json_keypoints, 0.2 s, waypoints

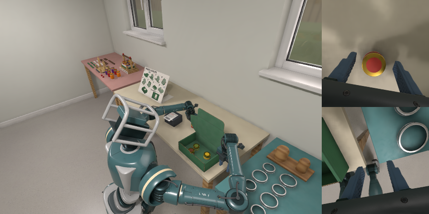R 458 -262 938, -4 0 -100, -8 -100 0, 44. L 688 227 846, 31 0 -95, -1 -100 -1, 71. Base. Camera -177 -657 1829, 44 71 -55, 82 -57 -8
{"right": {"points": [462.8, -261.9, 1057.6, 460.1, -229.9, 937.7, 455.2, -293.4, 937.7]}, "left": {"points": [651.0, 226.5, 959.9, 687.4, 181.4, 845.4, 687.9, 272.5, 845.8]}, "base": [0.0, 0.0, 0.000]}

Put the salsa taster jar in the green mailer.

{"right": {"points": [462.7, -262.0, 1057.6, 460.0, -230.0, 937.7, 455.1, -293.5, 937.8]}, "left": {"points": [651.2, 226.7, 932.6, 687.8, 183.6, 818.2, 688.2, 270.8, 818.7]}, "base": [0.1, 0.0, 0.000]}
